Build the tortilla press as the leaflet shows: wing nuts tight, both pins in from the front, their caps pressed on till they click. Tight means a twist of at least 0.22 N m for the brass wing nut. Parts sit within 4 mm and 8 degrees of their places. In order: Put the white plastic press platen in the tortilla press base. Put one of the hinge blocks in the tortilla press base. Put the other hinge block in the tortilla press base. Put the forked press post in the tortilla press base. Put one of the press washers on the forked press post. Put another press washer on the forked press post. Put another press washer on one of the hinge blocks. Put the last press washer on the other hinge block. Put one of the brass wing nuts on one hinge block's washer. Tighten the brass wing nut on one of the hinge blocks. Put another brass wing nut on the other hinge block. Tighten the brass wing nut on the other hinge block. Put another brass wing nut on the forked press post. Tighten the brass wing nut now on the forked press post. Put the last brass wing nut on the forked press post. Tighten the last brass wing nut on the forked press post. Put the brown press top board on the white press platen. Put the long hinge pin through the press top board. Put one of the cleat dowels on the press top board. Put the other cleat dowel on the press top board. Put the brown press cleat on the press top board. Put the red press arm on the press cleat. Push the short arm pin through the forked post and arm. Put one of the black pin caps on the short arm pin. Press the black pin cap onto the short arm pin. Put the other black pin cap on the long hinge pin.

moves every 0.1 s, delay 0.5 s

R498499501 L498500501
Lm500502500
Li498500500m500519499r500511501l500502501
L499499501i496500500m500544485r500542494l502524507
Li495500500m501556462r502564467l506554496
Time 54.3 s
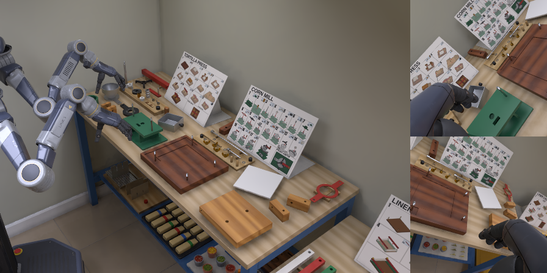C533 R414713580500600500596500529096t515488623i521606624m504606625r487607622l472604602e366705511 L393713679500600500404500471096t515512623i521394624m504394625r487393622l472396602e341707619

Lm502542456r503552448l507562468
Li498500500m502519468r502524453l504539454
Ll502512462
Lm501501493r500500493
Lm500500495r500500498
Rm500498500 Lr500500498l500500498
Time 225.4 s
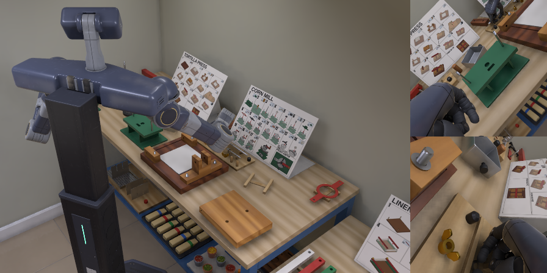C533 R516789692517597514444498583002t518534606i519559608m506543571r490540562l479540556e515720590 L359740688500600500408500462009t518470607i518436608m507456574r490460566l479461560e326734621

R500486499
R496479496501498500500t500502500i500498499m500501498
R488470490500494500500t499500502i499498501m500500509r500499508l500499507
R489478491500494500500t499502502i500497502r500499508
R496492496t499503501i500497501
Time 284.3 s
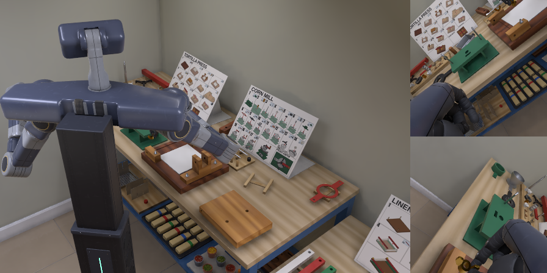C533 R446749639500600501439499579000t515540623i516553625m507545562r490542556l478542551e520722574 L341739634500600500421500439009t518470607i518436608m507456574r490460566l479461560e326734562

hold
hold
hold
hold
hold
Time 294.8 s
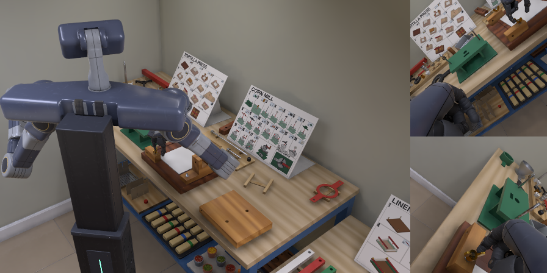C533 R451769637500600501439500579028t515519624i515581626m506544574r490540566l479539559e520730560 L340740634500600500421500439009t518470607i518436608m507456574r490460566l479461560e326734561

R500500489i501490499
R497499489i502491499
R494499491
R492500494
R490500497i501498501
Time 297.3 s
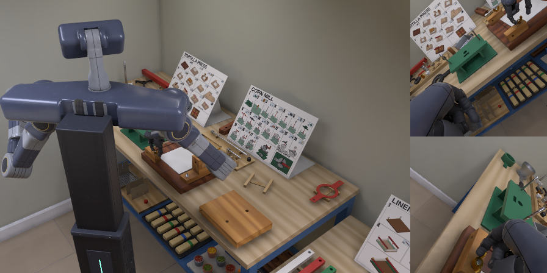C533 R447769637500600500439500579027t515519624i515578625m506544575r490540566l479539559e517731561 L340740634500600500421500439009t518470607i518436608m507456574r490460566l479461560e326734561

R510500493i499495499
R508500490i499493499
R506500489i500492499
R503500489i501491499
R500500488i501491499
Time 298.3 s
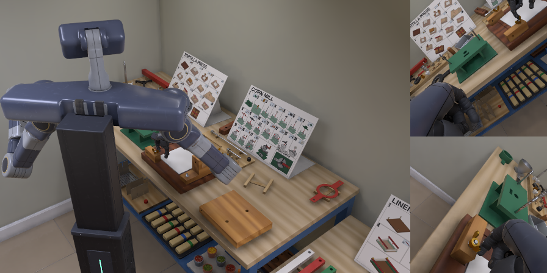C533 R454769633500600501439499580026t515519624i514576625m506544574r490540566l479539559e520731554 L341740634500600500421500439009t518470607i518436608m507456574r490460566l479461560e326734561

R489500500i501500500
R490500503i501502500
R491500505i501503501
R493500507i501505501
R495500509i500506501
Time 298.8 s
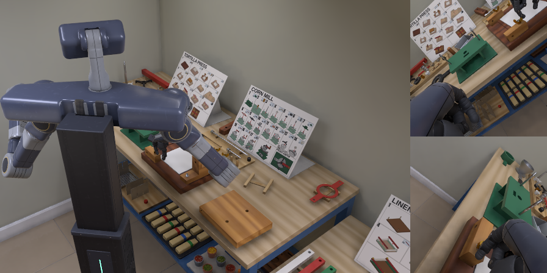C533 R451769630500600501440499580023t515519624i515570625m506544574r490540566l479539559e519733553 L341740634500600500421500439009t518470607i518436608m507456574r490460566l479461560e326734561

R497500510i500507501
R501500510i499508501
R504500509i499509500
R507500508i498507500
R509500507i498506500
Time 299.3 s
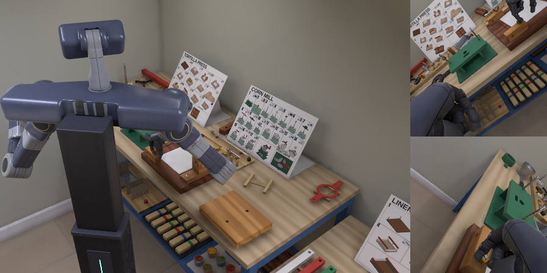C533 R447769633500600501439500579022t515519624i516569625m506544574r490540566l479539559e516733558 L341740634500600500421500439009t518470607i518436608m507456574r490460566l479461560e326734561

R511500504
R512500502i498502500
R512499499i499500500
R512499496i499497499
R511500494i499495499
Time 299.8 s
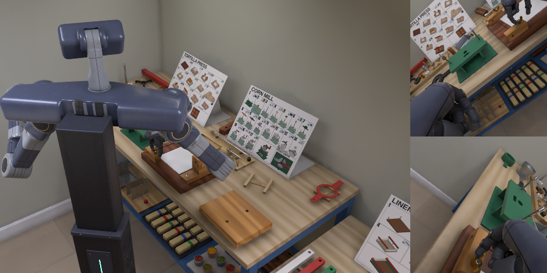C533 R447769637500600500439500579026t515519624i516576626m506544574r490540566l479539559e517732561 L340740634500600500421500439009t518470607i518436608m507456574r490460566l479461560e326734561

R509500493i499493499
R505498498i500491500
R501496504i501489500
R500493504i501488499
R500489502i501489499
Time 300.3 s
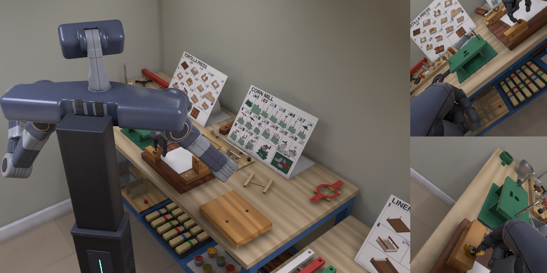C533 R452769637500600501439499579029t515519624i514583625m506544574r490540566l479539559e519732557 L340740634500600500421500439009t518470607i518436608m507456574r490460566l479461560e326734561

R500487499
R500487498i501492499
R500491498i500498500
Ri500504501e503496504
Ri500505501
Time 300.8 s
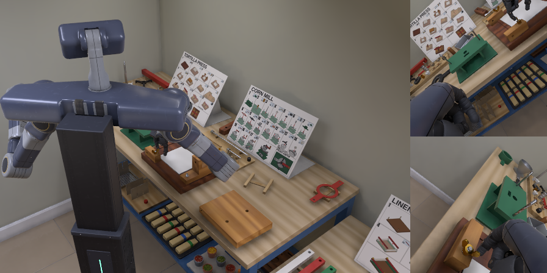C533 R453767638500600501439500579026t515519624i514576625m506544574r490540566l479539559e519731559 L341740635500600500421500439009t518470607i518436608m507456574r490460566l479461560e326734561

hold
Rt500503501i500496500
R500499499500495500500t500511501i500488500
R499499500500490500500t500506500i500493500
R499499500500485501500t501511498i501490498m500500499r500500499l500500499
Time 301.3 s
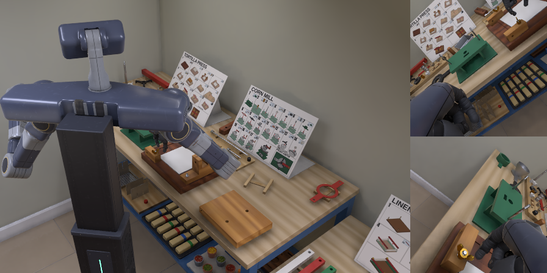C533 R452763637500600501439500579024t515519624i515572625m506544574r490540566l479539559e520730561 L341740634500600500421500439009t518470607i518436608m507456574r490460566l479461560e326734561

R499500500500482501500t500503500i500497500m500500499r500501500l500499500
R499500500500481500500t500507498i501492498
R498499500500481500500t501518494i503481493m500500497r500501498l500500498
R498499500500481500500t500501500i500499500m500500501r500500501l500500501
R499500500500481500500t501508498i501493498m500500499r500500499l500501499
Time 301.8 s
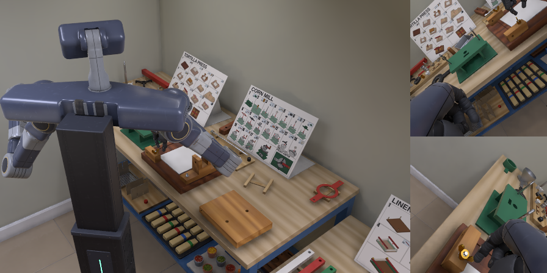C533 R452763637500600500429500570012t515528624i516564625m506544574r490540566l479539559e522727563 L340740634500600500421500439009t518470607i518436608m507456574r490460566l479461560e326734561

R499500500500481501500t499492503i498511504m500500502r500499501l500500502
R498499500500481501500
R498499500500481500500r500500501
R498500499500481500500e496490517
R499500500500481500500
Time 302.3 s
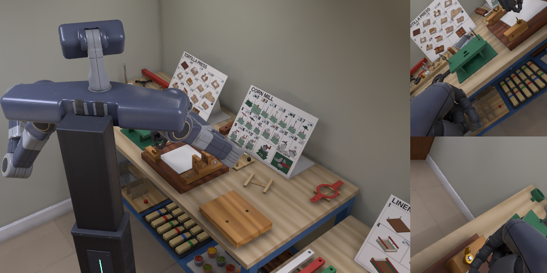C533 R451763638500600500408500540000t516537622i517555623m506544573r490541566l478539559e524721570 L341740634500600500421500439009t518470607i518436608m507456574r490460566l479461560e326734561

R499499500500481500500
R498499500500481500500
R498500499500481500500
R499500500500481500500
R499500500500481500500
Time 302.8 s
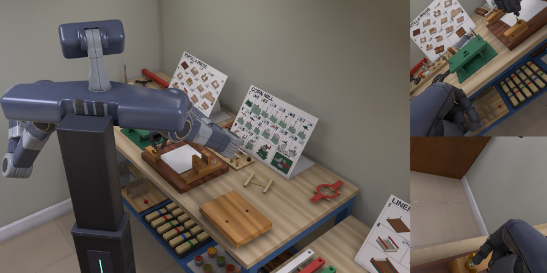C533 R450763638500600500400500505007t515532624i516562626m506544574r490540566l478539560e522717579 L341740634500600500421500439009t518470607i518436608m507456574r490460566l479461560e326734561

R498500500500481500500e489489518
R498499500501481500500
R498499500500481500500
R498500500500482500500
R498500499500482500500
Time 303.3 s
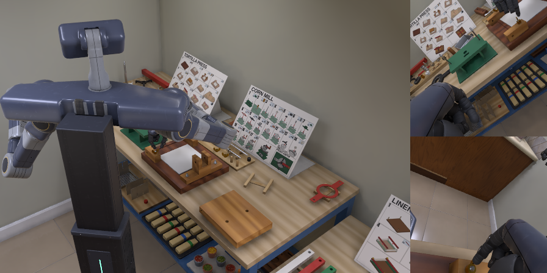C533 R449763639499600500405499469007t515531624i516562626m506544574r490540566l478539560e517713588 L341740634500600500421500439009t518470607i518436608m507456574r490460566l479461560e326734561

R499500499500481500500
R499500500500481500500
R499499500500481500500
R499499500500481500500e483488514
R499500499501481499500
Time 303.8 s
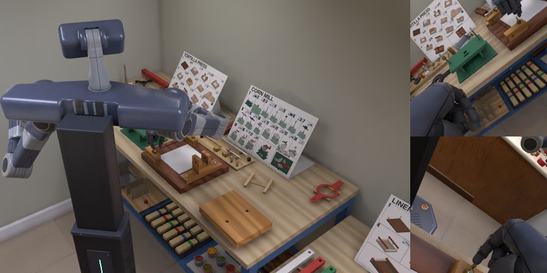C533 R447763640499600500422499438007t515531624i516562626m506544574r490540566l478539560e509708597 L340740634500600500421500439009t518470607i518436608m507456574r490460566l479461560e326734561

R499500500501481499500
R498500500500482500500
R499500499500485500500
R500500499500488500500
R501499499500493500500
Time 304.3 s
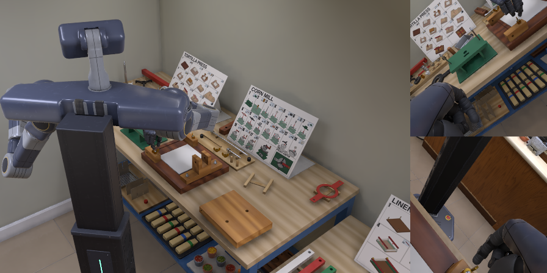C533 R446764640499600500449500414007t515531624i516562626m506544574r490540566l478539560e500703604 L340740634500600500421500439009t518470607i518436608m507456574r490460566l479461560e326734561

hold
hold
R501505499500501500500
R500510499500502500500
R500511498500505500500
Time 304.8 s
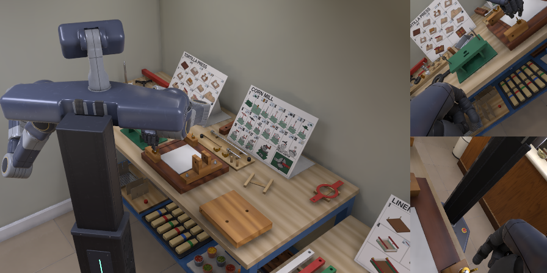C533 R446764640499600500473499404007t515531624i516562626m506544574r490540566l478539560e493701608 L340740634500600500421500439009t518470607i518436608m507456574r490460566l479461560e326734561

R501509498500508500500
R501505499500514500500
R501501499501518500500e515504493
R501499498501516500500
R501499498500511500500
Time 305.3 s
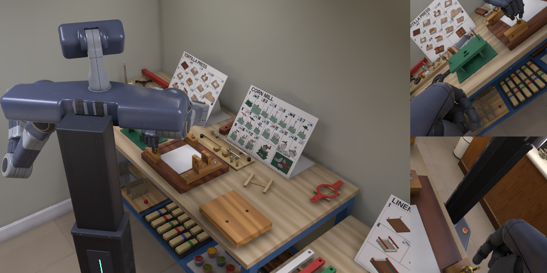C533 R445767640500600499469499405007t515531624i516562626m506544574r490540566l478539560e493703607 L340740634500600500421500439009t518470607i518436608m507456574r490460566l479461560e326734561

R501499499500508500500
R501499499500508501500
R501500499500508501500
R501500499500508500500
R501500499500514500500t501501500
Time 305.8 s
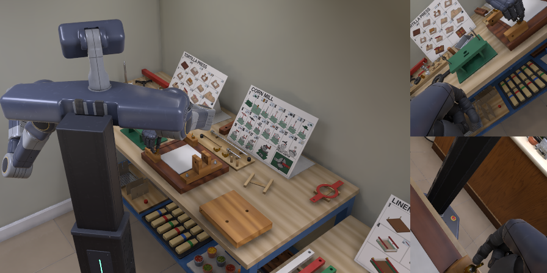C533 R446768640500600500446500416007t514531624i516562626m506544574r490540566l478539560e499705604 L341740634500600500421500439009t518470607i518436608m507456574r490460566l479461560e326734561

R501500499500520500500t502501500i499500499e516507489
R501499499500523500500
R501499499500523500500t503501500i499499499
R500499499500523500500t504501500
R500499499500524500500e516509482
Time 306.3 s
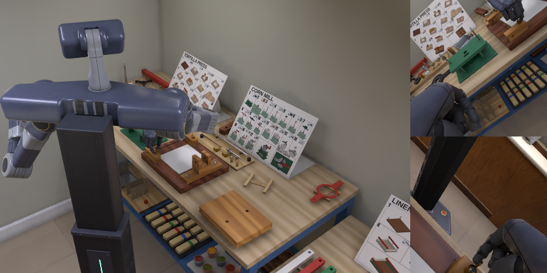C533 R446768640500600500431500427008t513531624i516563626m506544574r490540566l478539560e503708600 L340740634500600500421500439009t518470607i518436608m507456574r490460566l479461560e326734561

R501499499501524501500
R501500499501523501500t505502500
R500499500500523500500
R500499500500523500500t506502500i499498500e511506484
R501499500500524500500t507503500
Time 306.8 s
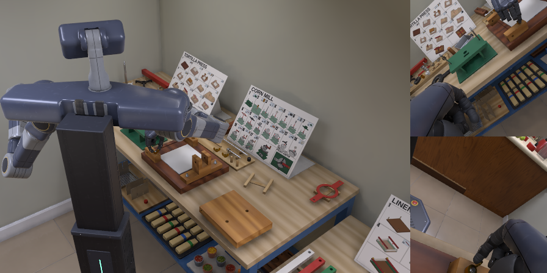C533 R446768640500600499407500463008t513530624i515563625m506544574r490540566l478539560e513713592 L341740634500600500421500439009t518470607i518436608m507456574r490460566l479461560e326734561

R501499500500523500500
R501500500500517500500t509504500
R501500500501511500500t509504499
R501499500501509500500t511504499
R501500500500509500500t511505499
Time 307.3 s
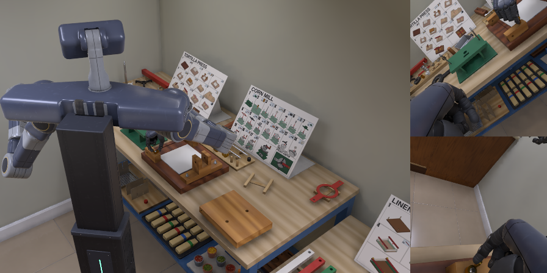C533 R445768640500600500400500506009t512530625i516563626m506544574r490540566l478539560e519718582 L341740634500600500421500439009t518470607i518436608m507456574r490460566l479461560e326734561

R501500500500509500500
R502499500500509500500t511506499
R502500500500515500500t512506499e503502492
R501500500500520500500t513506498
R501499500500518500500t514507498i498498499
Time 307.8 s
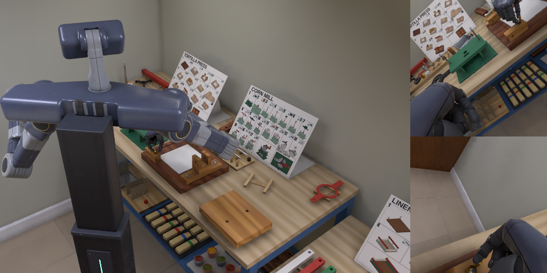C533 R445768640500600500404500528009t512530625i516562626m506544574r490540566l478539560e521720577 L340740634500600500421500439009t518470607i518436608m507456574r490460566l479461560e326734561

R502499500500512500500
R502499500501510500500t515508498
R502499500501510499500t516508498i497498499
R501499499500497500500t517508498
Rt518509498i497498500
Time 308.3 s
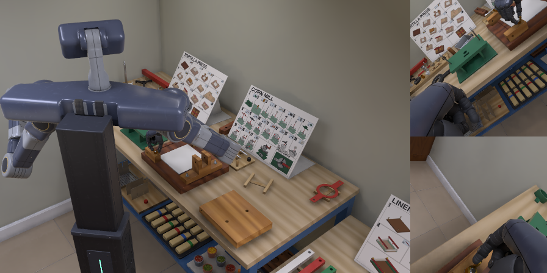C533 R445768640499600499414500551009t511530624i516562626m506544574r490540566l478539560e521723572 L340740634500600500421500439009t518470607i518436608m507456574r490460566l479461560e326734561

Rt518509498
hold
Rt518510497
R501500499500499500500i498498499
R501500499500492499500t519510497
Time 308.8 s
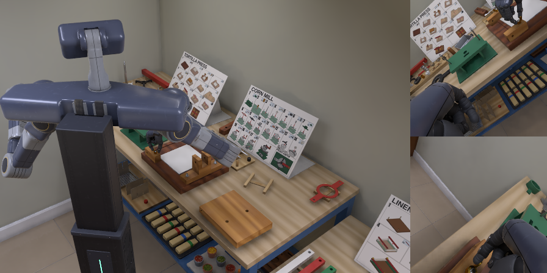C533 R445768640499600500415499553009t513530624i515562625m506544574r490540566l478539560e521723572 L340740634500600500421500439009t518470607i518436608m507456574r490460566l479461560e326734561

R502500499500486499500
R501499499500483499500t518510497
R500496498500483500500
R500490498500485500500t514509497i498497498
R499483497500489500500t512508497
R499477497t509508497
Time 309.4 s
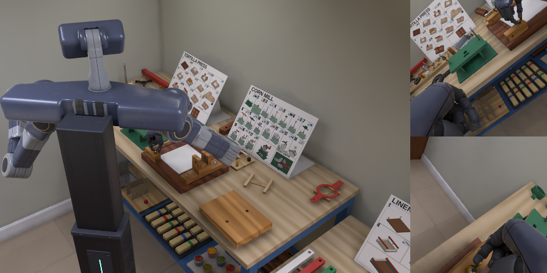C533 R446768640500600500411500545008t515531624i515563626m506544574r490540566l478539560e521721574 L341740634500600500421500439009t518470607i518436608m507456574r490460566l479461560e326734561

R500480498t496501500i499499500e504490506
R500490499500500500500t488494502i499501501
Rt487493503i500501501
R501500499t491494501
R501499499t495497501
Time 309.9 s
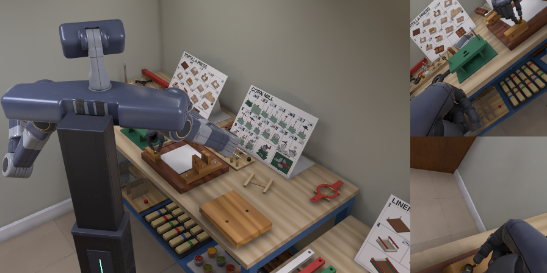C533 R446764640500600500402500519000t530538622i515561625m506544574r490540566l478539560e521717580 L341740635500600500421500439009t518470607i518436608m507456574r490460566l479461560e326734561

R504499500500502500500t498494500i500505500
R512499503500507500500t499495500
R521500506500512500500
R529500509500516500500
R533500510500518500500e511502482
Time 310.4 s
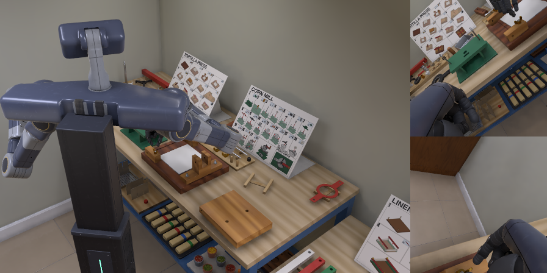C533 R446760640500600500402500519006t517532624i516562625m506544574r490540566l478539560e522715581 L341740635500600500421500439009t518470607i518436608m507456574r490460566l479461560e326734561

R533500510501519500500e511501482
R533501510501519500500e509501483
R533501510500519500500
R533502511500519500500
R533503511500519500500
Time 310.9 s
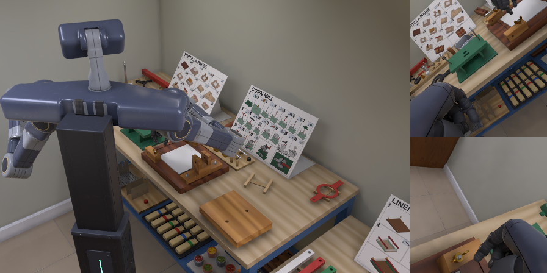C533 R456760644500600499407500538013t515527624i516567625m506544574r490540566l478539560e526716574 L340740634500600500421500439009t518470607i518436608m507456574r490460566l479461560e326734561

R533503511500519500500
R533503510500519500500
R533504510500518500500e503500492
R532506510500518499500e503500494
R532507511501519499500e501502496
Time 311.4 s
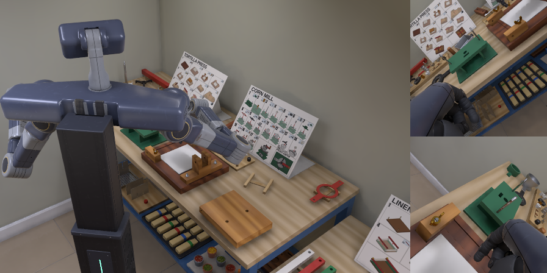C533 R474761650500600500427500568013t515527624i516567625m506544574r490540566l478539560e530718565 L341740634500600500421500439009t518470607i518436608m507456574r490460566l479461560e326734561

R531508511501519500500
R532508510500519500500
R531510509500519500500
R530512510500519500500
R530513510500519499500
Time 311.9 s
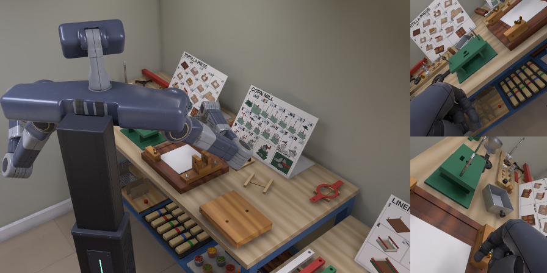C533 R492764656500600500455500589013t515527624i516567625m506544574r490540566l478539560e531719561 L341740634500600500421500439009t518470607i518436608m507456574r490460566l479461560e326734561

R527513509500517499500
R521510506501514499500e497501504
R514507504501509499500
R507503501500504500500
R501501499500501500500
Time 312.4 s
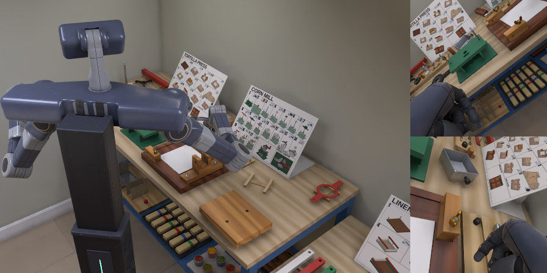C533 R509770662499600500490500600013t515527624i516567625m506544574r490540566l478539560e529721560 L341740634500600500421500439009t518470607i518436608m507456574r490460566l479461560e326734561

R500499499
hold
hold
R499512499500499500500
R499523500500497500500
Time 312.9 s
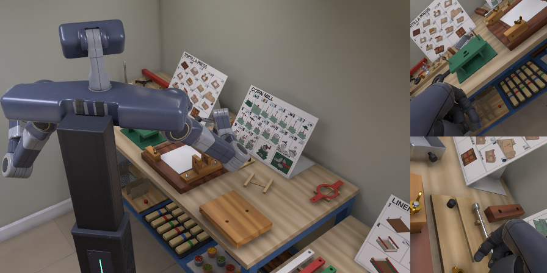C533 R517774665499600500509500600013t515527624i516567625m506544574r490540566l478539560e528722561 L341740634500600500421500439009t518470607i518436608m507456574r490460566l479461560e326734561

R499526500
R500521500501499499500
R500512499
hold
hold
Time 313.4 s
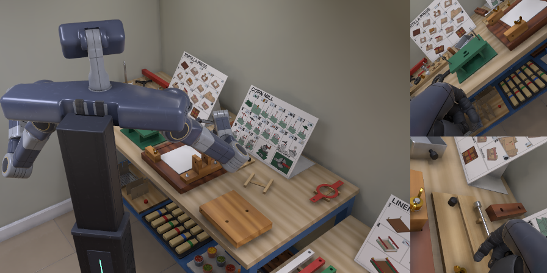C533 R517779665500600500507500600013t515527624i516567625m506544574r490540566l478539560e526723562 L341740634500600500421500439009t518470607i518436608m507456574r490460566l479461560e326734561

Ri499500500
Rt500504500i500496500
Rt500505500i500495500
Ri500495500
Rt500504500i500494500
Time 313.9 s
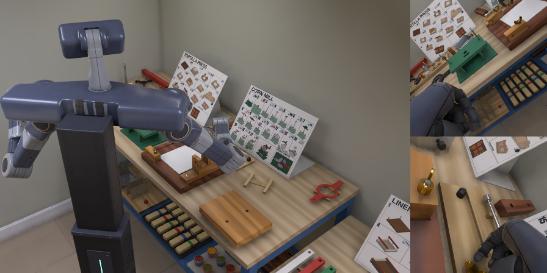C533 R517785666500600501506499600013t515527624i515566625m506544574r490540566l478539560e525725562 L341740634500600500421500439009t518470607i518436608m507456574r490460566l479461560e326734561

R500501498t500504500i501494500
Rt500504500i501493500
Rt500499500
Rt500504498i501492497r500500499l501500499
Rt501510497i502487495m500500497r500500497l501500497
Rt501516495i502485494
R500499498i502487495m500500497r500500497l501500497
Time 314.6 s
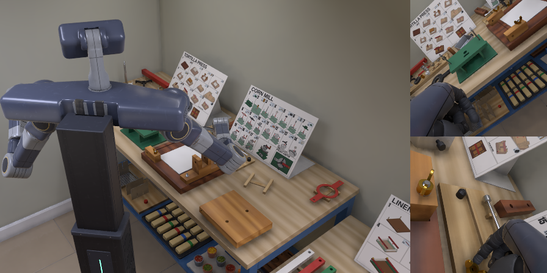C533 R517785666501600501506499600005t515533625i515562626m506544574r490540566l478539560e525725562 L341740634500600500421500439009t518470607i518436608m507456574r490460566l479461560e326734561

R500488497m500500497r500500497l501500497
R500475494500499500500t502512496i502489496m500500497e509492496
R499467480500496500500t502508498i501493498m500500497r500500497l500500498e513493482
R498467464500494500500t502506499i501495499m500500497r500500497l500500498e511499469
R497473453500494501500t501507498i501494498m500500497l500501498e507503459
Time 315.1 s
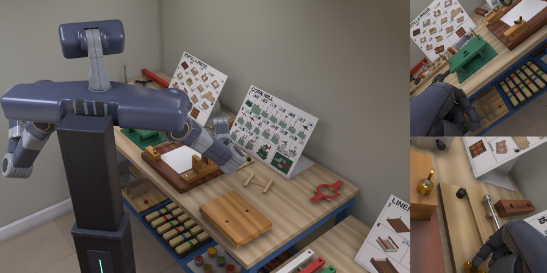C533 R517785666500600501506499600003t515533624i516558625m506544572r490540564l479539557e525725562 L341740634500600500421500439009t518470607i518436608m507456574r490460566l479461560e326734561

R496479449499494501500t500509497i501491497m500500497r500501498
R496487447499493500500t500510497i501490497m500500497l500501499
R496493448499493500500t501511496i502489496m500500497r500501498l500501499
R497497457499494501500t501513496i502487496m500501498l500501499e494501461
R497498468499496501500t502514496i503486495r499501499l500501499e496498472
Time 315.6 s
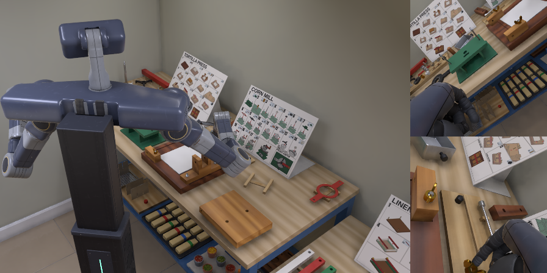C533 R516771655501600501500499600003t516533624i516559626m506544567r490540559l479539554e529724548 L341740634500600500421500439009t518470607i518436608m507456574r490460566l479461560e326734561

R499500482i502486495r499501499l500501499
Rt502511497i502488496m500500499
R500500499t501510497i501490497r500501499
Rt501505498i501494498
Rm500500501r500501500
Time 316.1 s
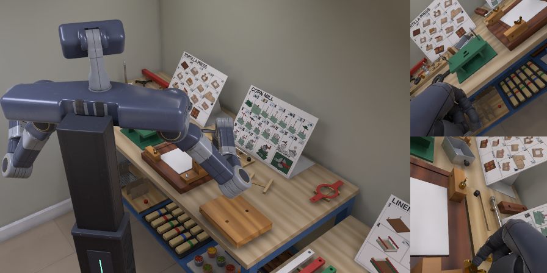C533 R515766630500600501489499599003t515534624i516559626m507545563r490541557l478541552e526726526 L341740634500600500421500439009t518470607i518436608m507456574r490460566l479461560e326734561

R500502499t500506498r500500501l501499501
R501505499501499500500m500499502
R501507499
R500507499
R500506499
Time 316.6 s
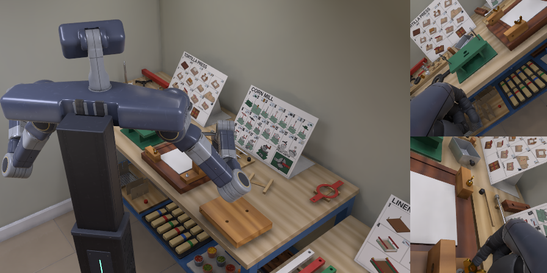C533 R514766627500600500488500599004t516534624i516559626m507545562r490542556l478542551e526726525 L341740635500600500421500439009t518470607i518436608m507456574r490460566l479461560e326734561

R500504499
R501503500
R501503500
R500504500
R500504499
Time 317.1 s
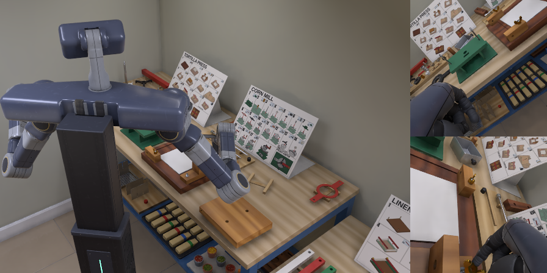C533 R514769627500600501487499599003t515533624i516559625m507544564r490542557l479541552e524727524 L341740634500600500421500439009t518470607i518436608m507456574r490460566l479461560e326734561

R500504498
R500503499
R500502499
hold
hold
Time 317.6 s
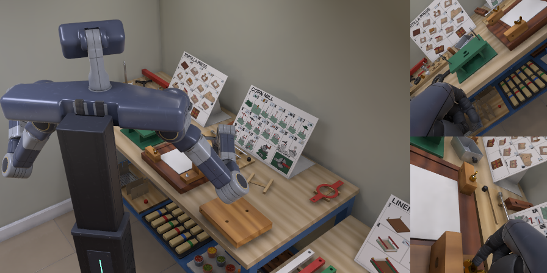C533 R515772627500600501487499599003t515533624i516559625m507544564r490542557l479541552e524728524 L341740634500600500421500439009t518470607i518436608m507456574r490460566l479461560e326734561

hold
Rt500503499i500497499
Rt500499500i500499500
Rt500498500i500501500
Rt500497500i500503500
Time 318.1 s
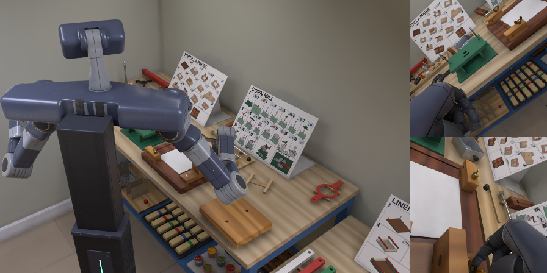C533 R515773627500600501487499599005t515532624i516560626m507544564r490542557l479541552e523728524 L341740634500600500421500439009t518470607i518436608m507456574r490460566l479461560e326734561

Rt500496500i500504500
Rt500492500i499509500m500500502r500500502l500499502
Rt500489501i499513500m500501504
Rm500500504r500498506l500499505
Rt500494500r500499504
Rm500499505r500500504
Rm500499505r500500502l500500502
Rr500500502
Rr500500502l500500502
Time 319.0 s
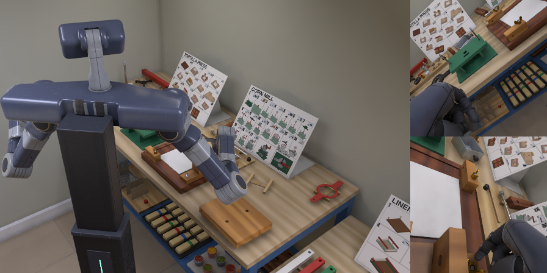C533 R515773627500600501487499599022t515522625i515573626m507545568r490541560l478540554e523728524 L341740634500600500421500439009t518470607i518436608m507456574r490460566l479461560e326734561

Rr500500502
Rm500500501
Rr500499501
hold
Rl501499500
hold
